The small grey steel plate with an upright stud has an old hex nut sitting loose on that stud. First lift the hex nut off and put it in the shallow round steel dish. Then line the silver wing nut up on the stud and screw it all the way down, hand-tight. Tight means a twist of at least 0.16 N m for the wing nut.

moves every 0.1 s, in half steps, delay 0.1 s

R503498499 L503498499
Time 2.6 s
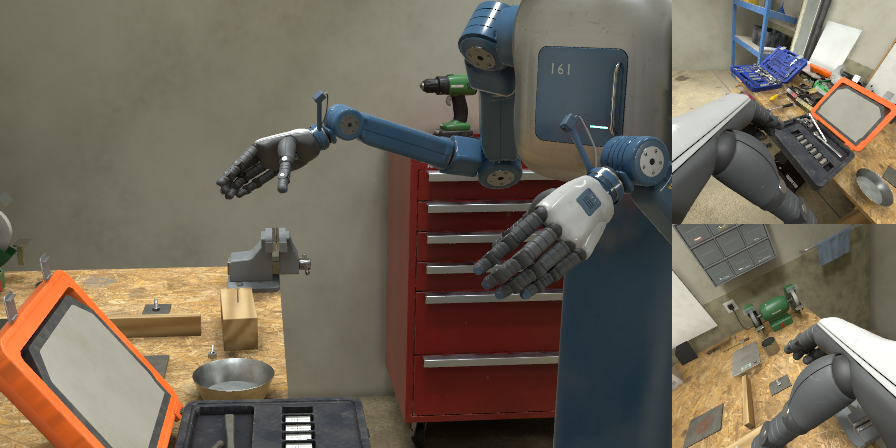C514 R454605760459556428415504552136t521485675i530648677m506649678r482650673l460647646e608603819 L562601592428566524532500595136t521515675i530352677m506351678r482350673l460353646e698634631

Ri499500500m500498500
Ri497500500m500473498r500485502l500497502
R504496502i494500500m501437479r501441491l502469509 L504498502
Ri493500499m502425446r502417458l509424494
Rm503448440r503434425l510416453
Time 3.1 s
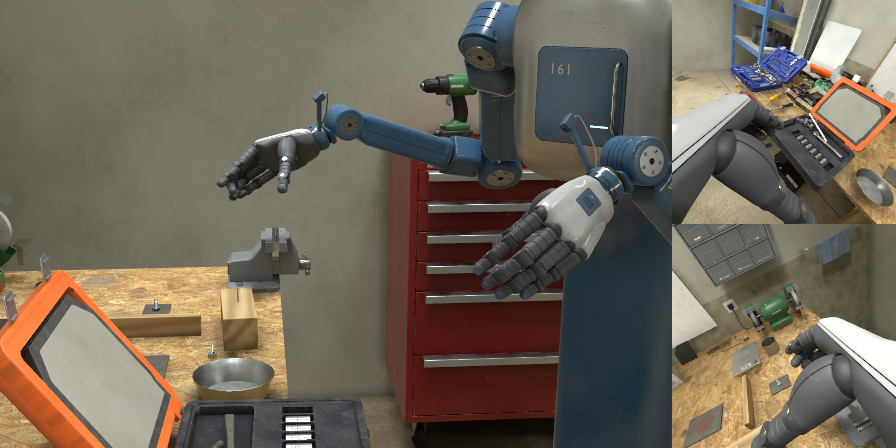C514 R454605760459557428415505552116t521484675i525648677m506596664r483603669l462623654e608602819 L562601592428566524532500595136t521515675i530352677m506351678r482350673l460353646e698634631

Rm502480460r502472437l506450436
Rm501496486l501488454
Rm500499492r501500493l500502481
Ri500501500m500500493r500500497
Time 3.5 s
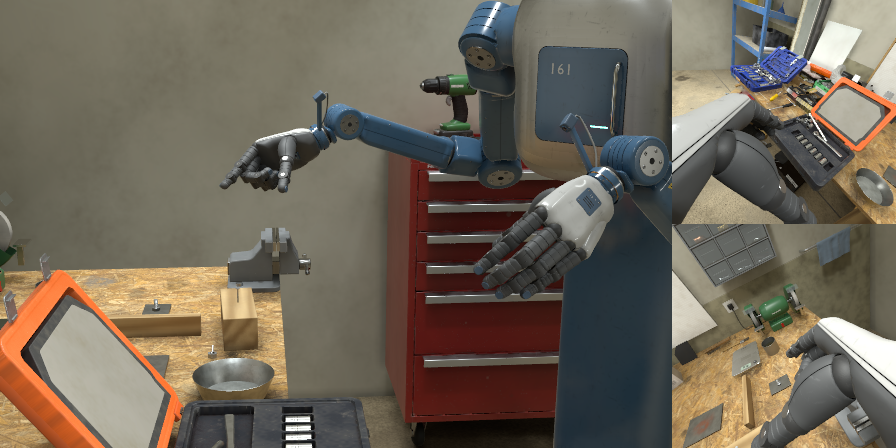C514 R454605760459557428415505552097t521484675i522643678m509562612r485557596l469554590e608602819 L562601592428566524532500595136t521515675i530352677m506351678r482350673l460353646e698634631

R496500498502498501500t500503501i500498500m500500495l501501496
R489504495507496499500t500507501i500494500
R477506492512492497500t500510501i500492500
R468508488517490497500t500510501i500491500
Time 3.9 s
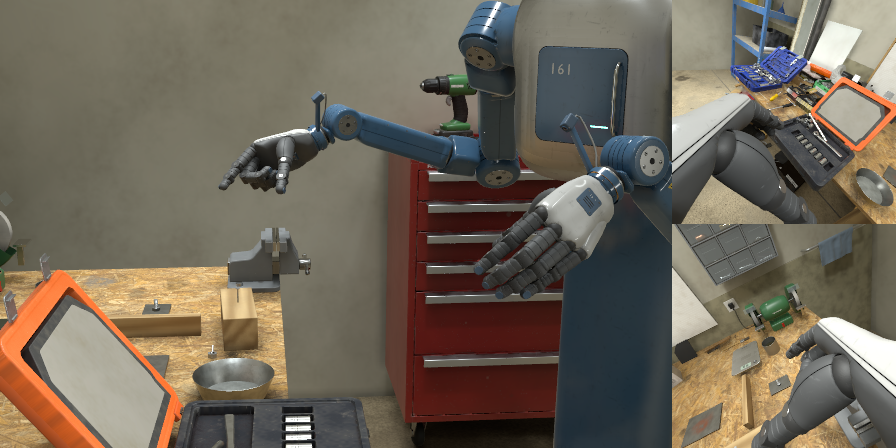C514 R452606759461559429414503550088t522490677i522638678m509562605r486557593l470555585e603601822 L562601592428566524532500595136t521515675i530352677m506351678r482350673l460353646e698635631

R463512485519488498500t500510500i500491500
R458514485521488497500t500510500i500490500
R458514485524488496500t500510500i500490500
R456514485524488496500t500510500i500490500
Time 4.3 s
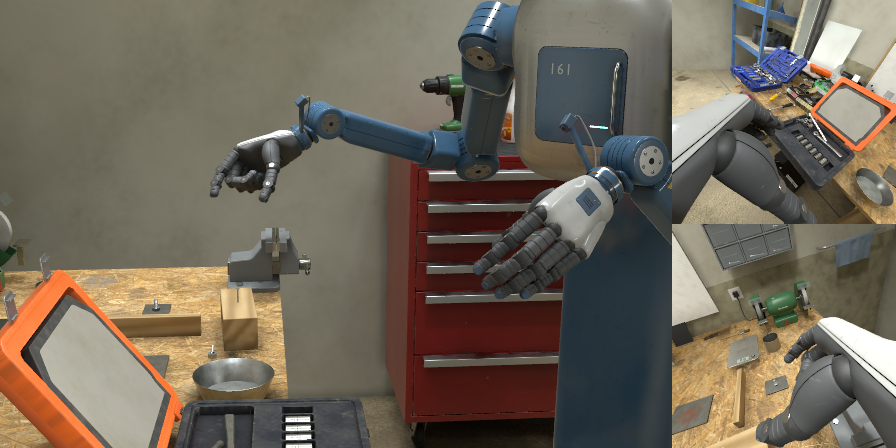C514 R443610757469570435409499542069t522504677i522625678m509562605r486557593l470555585e587597827 L562601592428566524532500595136t521515675i530352677m506351678r482350673l460353646e698634631

R457516483524486496500t500511500i500490500
R457514483523486497500t500510500i500489494e418466520
R457514483523488497500t500509498i500489487e419464518
R457516483523488497500t500509493i501491483
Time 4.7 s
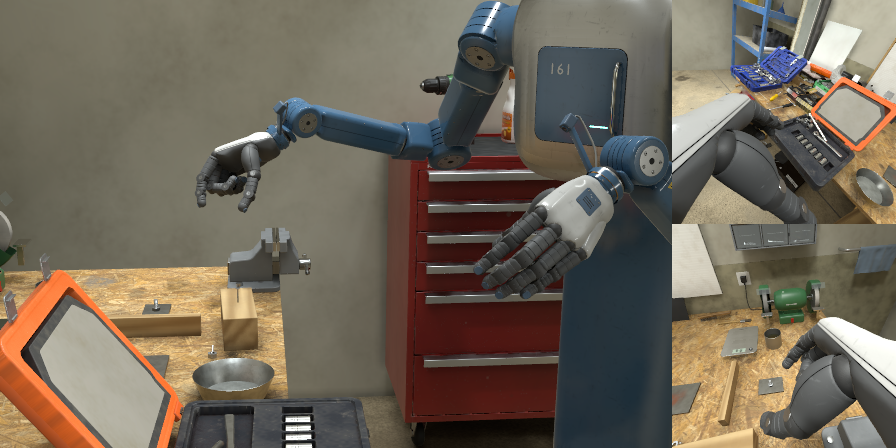C514 R434614753478581446405496532048t522517677i522610674m509562605r486557593l470555585e570590832 L562601592428566524532500595136t521515675i530352677m506351678r482350673l460353646e698635631

R457516483524488496500t500510485i501492485
R457514483524488496500t500508485i501492492
R457514483523486497500t500503491i501491497
R457516483523486497500t501504492i501494500
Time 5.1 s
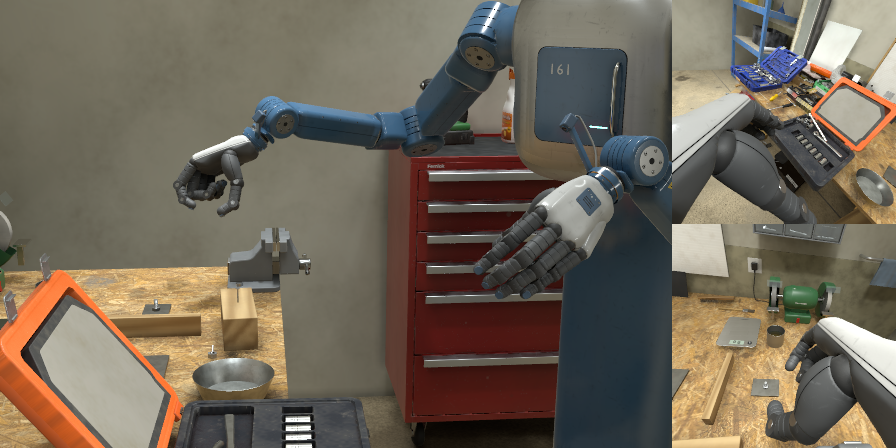C514 R424619750486590459403495522029t522529661i524598657m509562605r486557593l470555585e552582833 L562601592428566524532500595136t521515675i530352677m506351678r482350673l460353646e698635631

R457516483521488497500t502506495i501495500
R458516481521488497500t502509496e418452491
R457516483523486497500t501506500i500499500
R457514483523486497500t500503498i501494498m500500499r500501499l500500498
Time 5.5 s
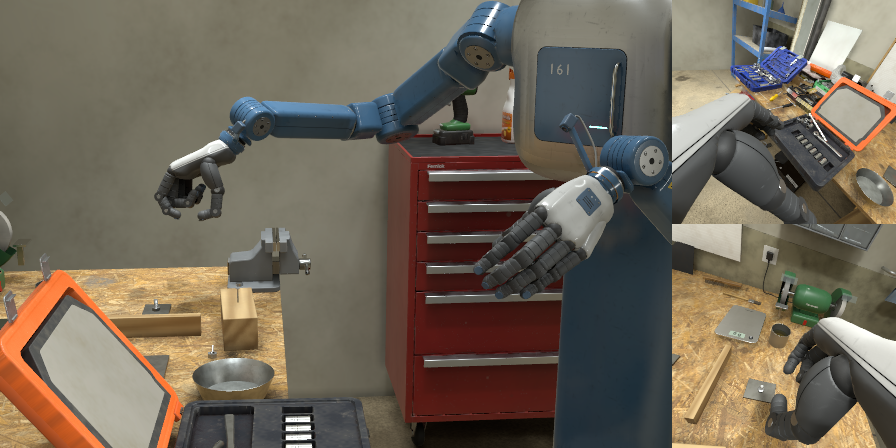C514 R416623747492595471401496512020t524536655i525592657m509562605r486557593l470555585e539575832 L562601592428566524532500595136t521515675i530352677m506351678r482350673l460353646e698635631

R457514483523488497500t500500499i500499500m500500501r500500501l501500500
R459516484523488497500t500503500m500500501r500500501
R462514483521488498500t500503499i500498499m500501500r501500500l501500500
R465512484519490498500t501510497i501491496m500500496r500500496l500501497e431442473
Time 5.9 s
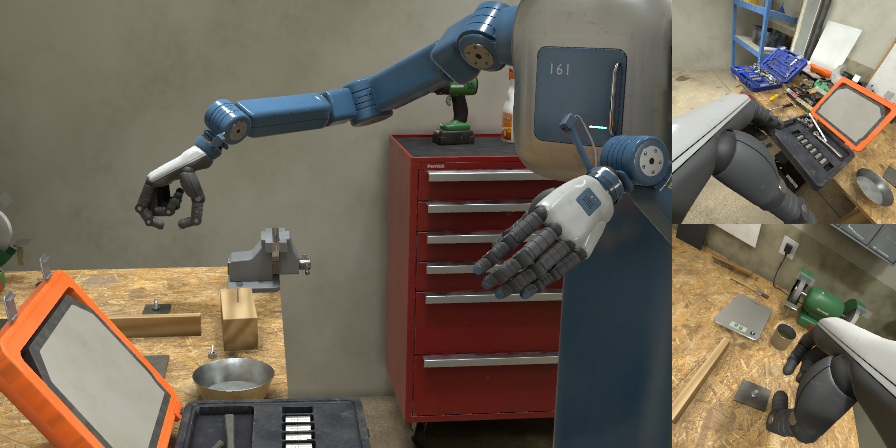C514 R407628744498599487400498502016t524539654i525590656m509561606r486557594l470555585e522564828 L562601592428566524532500595136t521515675i530352677m506351678r482350673l460353646e698635631

R473508488516492499500t500502500i499501500m500501500r499500500l500501500e441446475
R479506493513494500500i499504502m500500502r500500501l500500501e458458481
R491502496506496501500t500497502r500500502e475476487
R498498499
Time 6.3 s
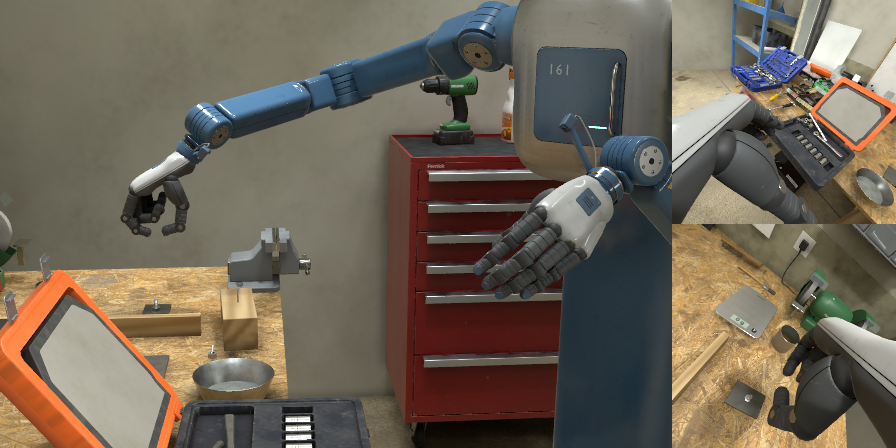C514 R399631742501600500400501495011t524543654i525590656m509562605r486557593l470556584e509552822 L562601592428566524532500595136t521515675i530352677m506351678r482350673l460353646e698634631

hold
hold
hold
hold
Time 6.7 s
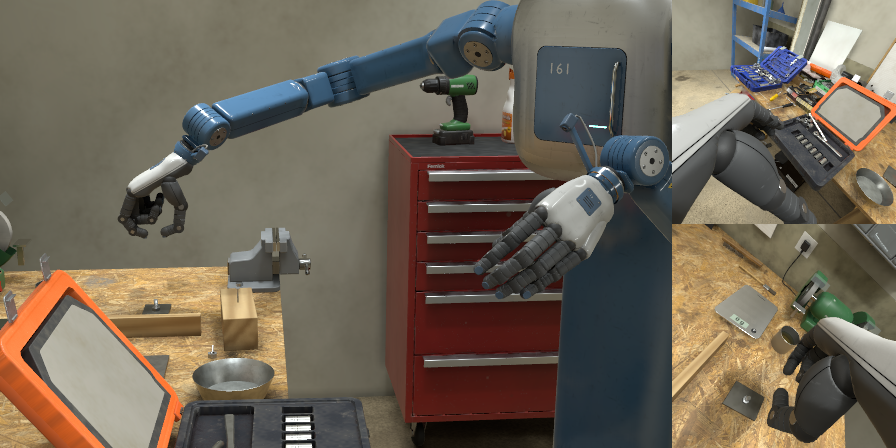C514 R399631742500600500400500494012t524543655i525591657m509562606r486557594l470556584e509552822 L562601592428566524532500595136t521515675i530352677m506351678r482350673l460353646e699634631

R503496499
R504494500
R506492501
hold
hold
